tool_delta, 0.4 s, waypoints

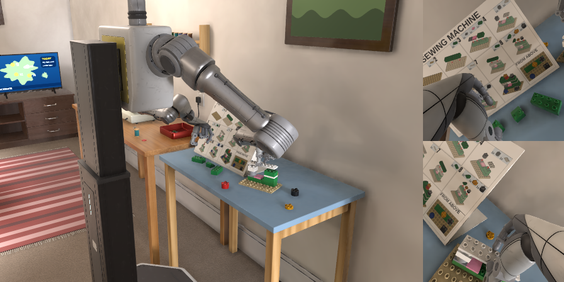R 214 597 1518, -8 100 6, 62 0 78, 13, tips 16 31 122, 18 72 123, 7 49 68, -11 47 61. L -48 575 1726, 0 100 0, -83 0 -57, 29, tips 15 -20 122, 17 -82 123, 7 -47 80, -11 -43 71. Base. Camera 687, 0 31 95, 100 1 0

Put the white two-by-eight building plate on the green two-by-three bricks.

R499501508500502501487t500507498i500493497m500500500r500499501 L500500500500500500501t500500499i500500500m500500500r500500500 B500500500
